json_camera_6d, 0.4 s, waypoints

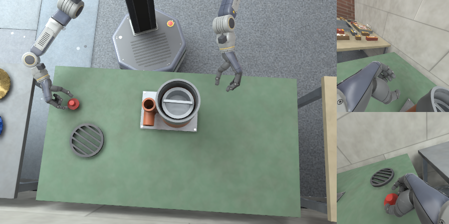R -470 -50 1291, 78 36 50, -31 93 -18, 28, tips 15 17 124, 15 76 126, 6 44 75, -10 40 66, -22 39 60. L 224 -109 1127, -40 81 43, -87 -49 11, 34, tips 15 -22 124, 21 -71 125, 4 -71 126, -13 -72 122, -28 -74 109. Base. Camera 1308, -1 -19 -98
{"right": {"position": [-0.470, -0.050, 1.291], "rotation": [0.535, 0.014, -0.845, -0.313, 0.932, -0.183], "gripper": 0.028, "thumb": [0.015, 0.017, 0.124], "index": [0.015, 0.076, 0.126], "middle": [0.006, 0.044, 0.075], "ring": [-0.010, 0.040, 0.066], "little": [-0.022, 0.039, 0.060]}, "left": {"position": [0.224, -0.109, 1.127], "rotation": [-0.293, 0.326, -0.899, -0.866, -0.489, 0.105], "gripper": 0.034, "thumb": [0.015, -0.022, 0.124], "index": [0.021, -0.071, 0.125], "middle": [0.004, -0.071, 0.126], "ring": [-0.013, -0.072, 0.122], "little": [-0.028, -0.074, 0.109]}, "base": [0.000, 0.000, 0.000]}

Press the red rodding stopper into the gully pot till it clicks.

{"right": {"position": [-0.461, -0.044, 1.309], "rotation": [0.541, 0.016, -0.841, -0.314, 0.932, -0.184], "gripper": 0.023, "thumb": [0.015, 0.018, 0.124], "index": [0.015, 0.071, 0.126], "middle": [0.006, 0.044, 0.074], "ring": [-0.010, 0.040, 0.066], "little": [-0.021, 0.039, 0.060]}, "left": {"position": [0.224, -0.109, 1.127], "rotation": [-0.293, 0.326, -0.899, -0.866, -0.489, 0.105], "gripper": 0.034, "thumb": [0.015, -0.023, 0.124], "index": [0.021, -0.071, 0.125], "middle": [0.004, -0.072, 0.125], "ring": [-0.013, -0.073, 0.122], "little": [-0.028, -0.074, 0.109]}, "base": [0.000, 0.000, 0.000]}
